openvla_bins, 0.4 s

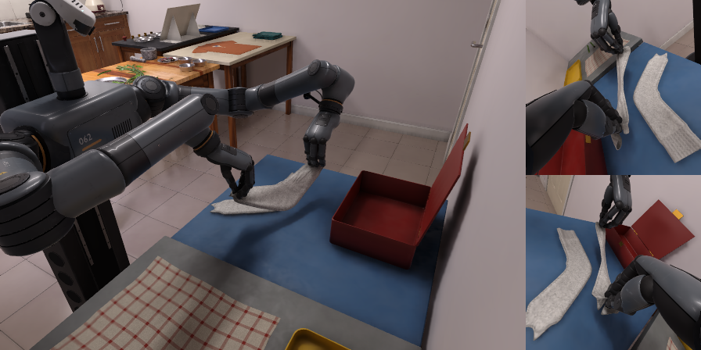R -60 33 839, 4 85 53, 100 -7 5, 0, tips 16 39 124, 24 51 125, 6 50 125, -13 48 121. L 142 -41 953, 2 86 51, 50 -45 74, 0, tips 16 -39 125, 24 -50 125, 6 -51 126, -13 -48 121. Base. Camera 589, -2 -85 -53

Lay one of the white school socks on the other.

110 142 169 128 128 128 0 128 128 128 128 128 128 128 128 128 128 128 128 111 142 169 128 128 128 0 128 128 128 128 128 128 128 128 128 128 128 128 128 128 128
